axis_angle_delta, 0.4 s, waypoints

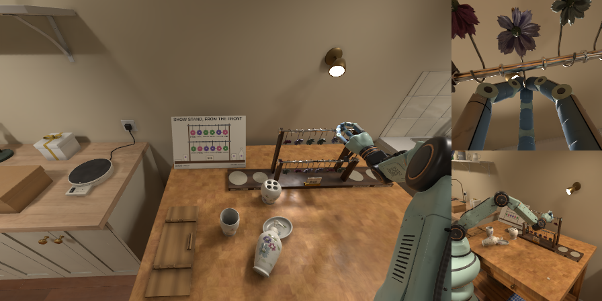R 689 -340 310, 99 11 12, -16 79 59, 0, tips 0 -9 147, 6 3 147, -6 3 147. Base. Camera 55 207 684, 79 -3 -61, -4 -100 0

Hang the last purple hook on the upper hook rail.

position: -0.7 0.0 -1.2; rotation: 0.11 0.20 0.97 0.2; thumb: 0.0 -0.1 0.0; index: 0.1 0.1 0.0; middle: -0.1 0.0 0.0
base: 0.0 0.0 0.0
